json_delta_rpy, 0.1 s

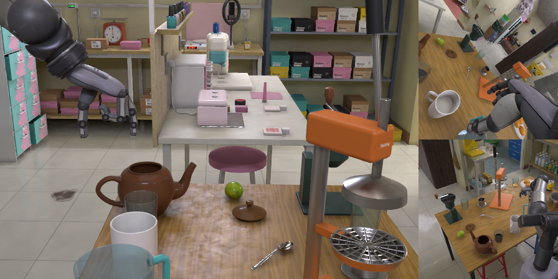R 425 -345 319, 0 3 -100, 100 1 0, 45, tips 13 0 105, 13 78 105, 5 36 62, -9 34 56. Camera 478 -1107 548, 14 94 -31, 99 -14 1

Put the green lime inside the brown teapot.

{"arm": {"position": {"x": 13.6, "y": 17.3, "z": -7.3}, "rotation": {"roll": 0.8, "pitch": -0.1, "yaw": 0.6}, "grip": 0.39}}
